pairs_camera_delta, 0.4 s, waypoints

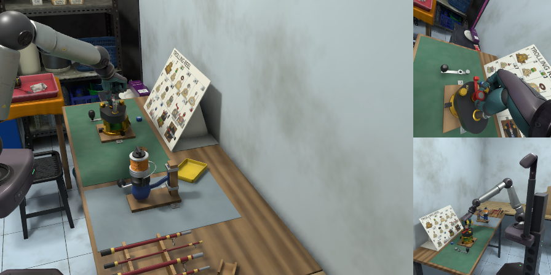R -361 -145 1601, -3 87 49, 23 -47 85, 12, tips 14 28 124, 16 64 126, 7 45 70, -10 42 62, -22 41 55. Base. Camera 794, 3 -88 -48

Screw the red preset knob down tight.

position x=+0 y=+0 z=+0 rotation rx=-0.1 ry=+0.0 rz=+0.0 grip=+4 thumb thumb_x=-10 thumb_y=-2 thumb_z=+0 index index_x=+9 index_y=+1 index_z=+0 middle middle_x=+0 middle_y=+0 middle_z=-1 ring ring_x=+0 ring_y=+0 ring_z=+0 little little_x=+0 little_y=+0 little_z=+0
